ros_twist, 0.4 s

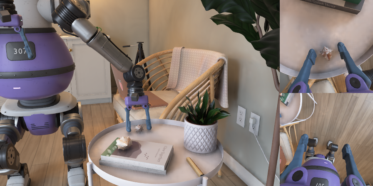R 479 40 831, 0 0 -100, 0 -100 0, 100. L 451 449 531, 34 0 -94, 1 -100 0, 65. Camera 1315 257 917, -94 22 -27, 23 97 -2

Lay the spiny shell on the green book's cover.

right_twist: {linear: {x: 0.000, y: 0.000, z: 0.000}, angular: {x: 0.00, y: 0.00, z: 0.00}}
right_gripper: {position: 0.100}
left_twist: {linear: {x: 0.001, y: 0.000, z: -0.001}, angular: {x: 0.01, y: 0.00, z: 0.00}}
left_gripper: {position: 0.025}
